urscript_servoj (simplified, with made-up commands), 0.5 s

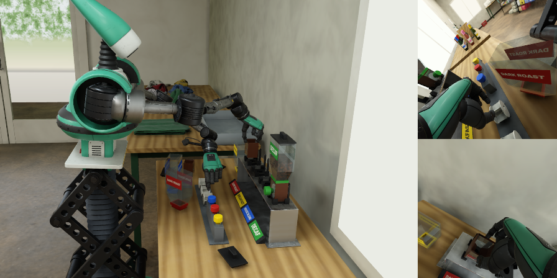R joints 83 -14 -87 44 50 -60 70, 605 189 978, 0 19 -98, 100 0 0, 27, tips 16 17 125, 16 73 125, 6 45 62, -10 43 56, -22 41 51. L joints 56 47 -81 100 92 -45 -50, 393 53 825, 0 -6 -100, -1 100 -6, 7, tips 15 -31 124, 15 -63 125, 7 -43 74, -10 -40 66, -22 -39 59. Torso joints 316. Base. Camera 196 -1385 1484, 13 95 -30, 99 -13 2
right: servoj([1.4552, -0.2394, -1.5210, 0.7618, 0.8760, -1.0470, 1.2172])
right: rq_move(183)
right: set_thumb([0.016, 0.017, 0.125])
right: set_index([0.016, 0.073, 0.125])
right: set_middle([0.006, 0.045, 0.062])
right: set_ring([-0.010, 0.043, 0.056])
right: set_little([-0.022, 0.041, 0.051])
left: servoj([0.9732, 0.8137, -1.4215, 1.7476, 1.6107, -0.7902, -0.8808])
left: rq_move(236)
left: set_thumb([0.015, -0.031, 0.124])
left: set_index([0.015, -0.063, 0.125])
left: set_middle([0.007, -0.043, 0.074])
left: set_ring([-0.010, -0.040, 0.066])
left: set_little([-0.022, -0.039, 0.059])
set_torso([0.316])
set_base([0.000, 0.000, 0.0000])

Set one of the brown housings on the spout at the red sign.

right: servoj([1.4309, -0.2889, -1.5182, 0.6409, 0.8834, -0.9862, 1.1423])
right: rq_move(222)
right: set_thumb([0.016, 0.026, 0.124])
right: set_index([0.016, 0.064, 0.124])
right: set_middle([0.006, 0.045, 0.063])
right: set_ring([-0.010, 0.043, 0.055])
right: set_little([-0.021, 0.041, 0.051])
left: rq_move(235)
left: set_thumb([0.014, -0.030, 0.124])
left: set_middle([0.006, -0.043, 0.075])
left: set_little([-0.021, -0.039, 0.059])
set_base([0.000, 0.000, 0.0002])
